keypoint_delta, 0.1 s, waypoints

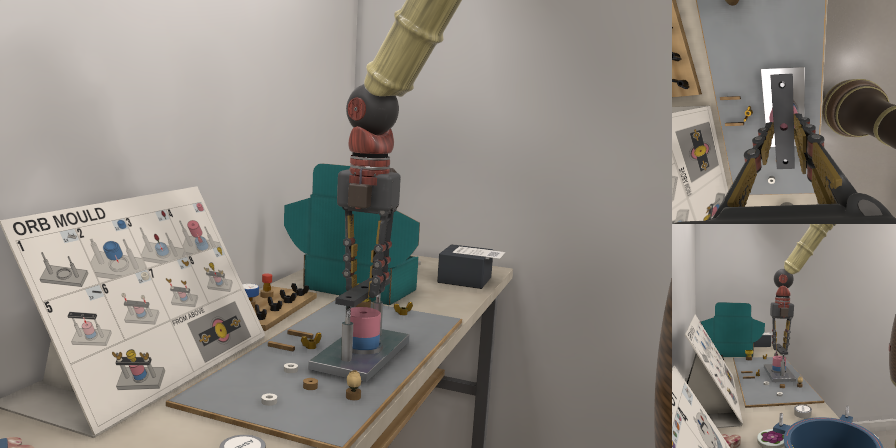R 57 296 1077, 0 100 1, 91 1 -42, 32. Camera 1259, 1 19 98, 100 -4 0

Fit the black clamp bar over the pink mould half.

R500510500507500497493500503
